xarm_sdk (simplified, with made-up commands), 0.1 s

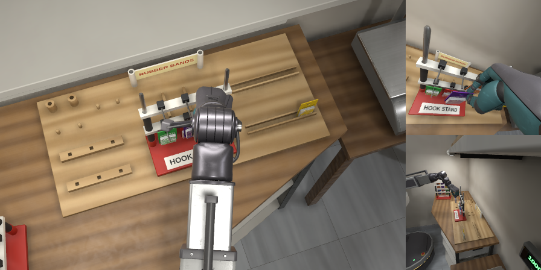R 649 -265 259, -1 9 -100, 88 -47 -6, 0, tips 16 43 121, 22 55 120, 6 37 87, -9 31 78, -18 32 70. Camera 230 -79 1324, 33 -15 -93, -39 -92 1
arm.set_servo_cartesian([648.7, -265.2, 259.2, -176.8, -4.3, 61.4])
arm.set_gripper_position(0)
arm.move_thumb(15.9, 43.1, 120.7)
arm.move_index(22.2, 54.6, 120.4)
arm.move_middle(6.2, 37.0, 86.6)
arm.move_ring(-8.5, 31.4, 78.3)
arm.move_little(-18.1, 32.1, 70.3)

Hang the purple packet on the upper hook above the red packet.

arm.set_servo_cartesian([654.0, -266.4, 257.5, -177.3, -4.8, 58.9])
arm.move_thumb(17.4, 54.1, 116.0)
arm.move_index(21.4, 49.3, 118.4)
arm.move_middle(6.3, 36.3, 86.5)
arm.move_ring(-8.7, 31.4, 77.7)
arm.move_little(-18.1, 32.0, 70.6)
